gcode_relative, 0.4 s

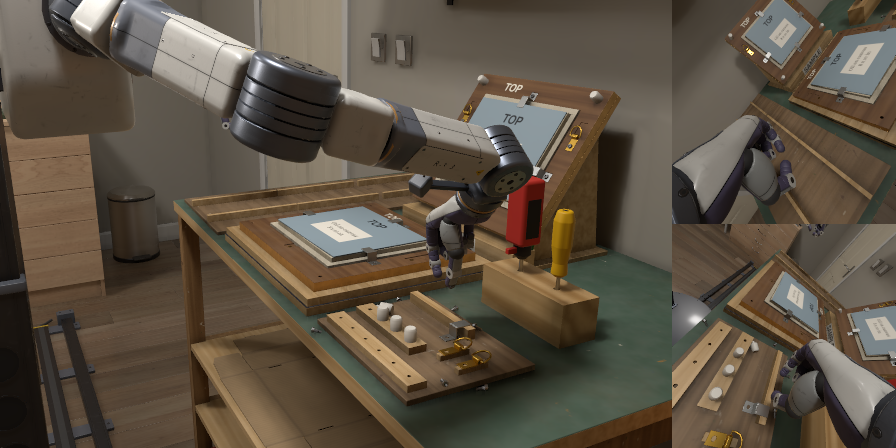R 499 -403 101, 0 0 -100, 16 99 0, 13, tips 15 27 124, 16 67 125, 6 44 75, -10 40 66, -21 39 59. L 451 321 203, 0 0 -100, -90 43 0, 5, tips 18 -33 106, 18 -61 108, 6 -43 74, -10 -40 66, -22 -39 60. Base. Camera -100 -1201 493, 44 85 -30, 89 -46 0

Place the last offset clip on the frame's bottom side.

T1 G91 G1 X-1.0 Y-24.9 Z-26.5 A0.1 B-0.1 C5.4 S13.3
T2 G91 G1 X0.0 Y0.0 Z0.0 A0.0 B0.0 C0.0 S5.2
